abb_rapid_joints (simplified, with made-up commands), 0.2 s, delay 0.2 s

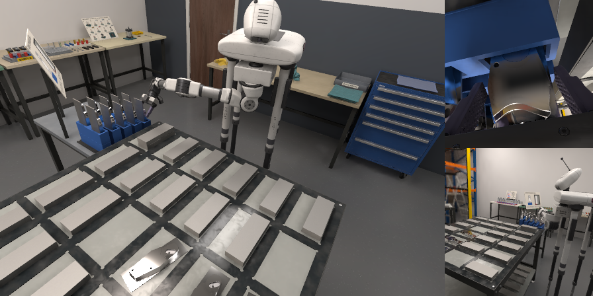R joints 71 99 115 65 110 93 60, 283 -678 43, 68 -20 -70, 27 96 -1, 82. Torso joints 676. Base. Camera 1493 233 820, -78 -23 -58, -32 94 6
MoveAbsJ [70.8,99.4,115.3,64.6,110.4,93.3,59.8], v10, fine, tool0;
g_MoveTo 82.1;
Set_torso [676.1];
Set_base [0.0,0.0,0.0];

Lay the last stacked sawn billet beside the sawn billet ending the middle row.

MoveAbsJ [71.4,101.8,112.8,66.9,107.8,96.4,59.0], v150, fine, tool0;
